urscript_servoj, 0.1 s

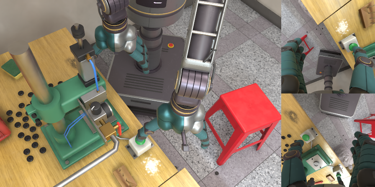R joints -11 51 -4 115 -38 29 -57, 538 -84 899, -12 -2 -99, -20 98 0, 202, tips 0 -119 232, 37 116 235, 0 116 235, -37 116 235. L joints -9 68 -21 74 0 40 103, 806 178 850, 0 -1 -100, 20 -98 1, 202, tips 0 120 232, 37 -117 234, 0 -117 234, -37 -117 234. Torso joints 221. Camera 1201 93 1727, -54 -6 -84, -16 99 3
servoj([-0.1871, 0.8911, -0.0620, 2.0074, -0.6548, 0.5073, -0.9965]) # right
rq_move(0) # right
set_thumb([0.000, -0.119, 0.232]) # right
set_index([0.037, 0.116, 0.235]) # right
set_middle([0.000, 0.116, 0.235]) # right
set_ring([-0.037, 0.116, 0.235]) # right
servoj([-0.1636, 1.1923, -0.3688, 1.2876, -0.0041, 0.6907, 1.8006]) # left
rq_move(0) # left
set_thumb([0.000, 0.120, 0.232]) # left
set_index([0.037, -0.117, 0.234]) # left
set_middle([0.000, -0.117, 0.234]) # left
set_ring([-0.037, -0.117, 0.234]) # left
set_torso([0.221])

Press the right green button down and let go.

servoj([-0.1863, 0.8920, -0.0613, 2.0059, -0.6540, 0.5088, -0.9974]) # right
servoj([-0.1547, 1.2092, -0.3677, 1.2868, -0.0018, 0.6674, 1.7969]) # left
